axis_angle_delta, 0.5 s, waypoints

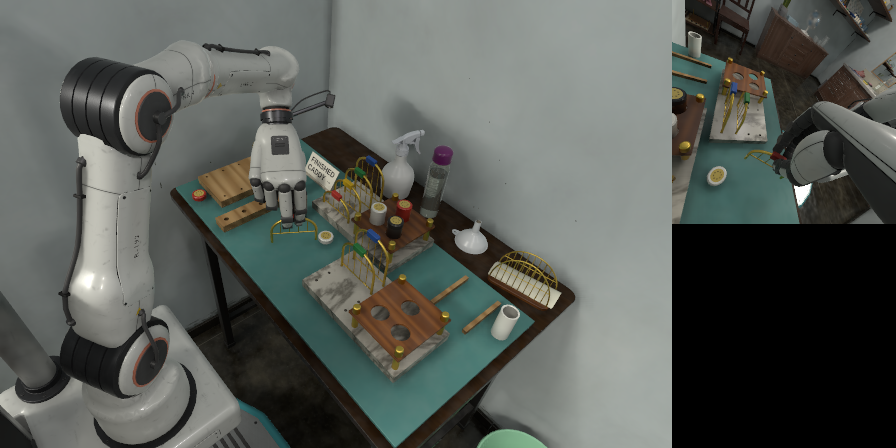R 474 116 151, -1 -3 -100, -57 -82 3, 7, tips 21 53 177, 34 81 178, 8 81 177, -14 60 80, -31 60 72. Base. Camera 44 -465 808, 51 52 -69, 75 -66 5

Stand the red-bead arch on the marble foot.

position: -1.1 -10.5 -0.4; rotation: 0.00 0.01 -1.00 40.2; gripper: 0.0; thumb: 0.2 1.7 -0.6; index: -0.2 -0.9 -0.3; middle: 0.0 -0.8 -0.3; ring: 0.0 0.0 0.0; little: 0.1 0.0 0.0
base: 0.0 0.0 0.0
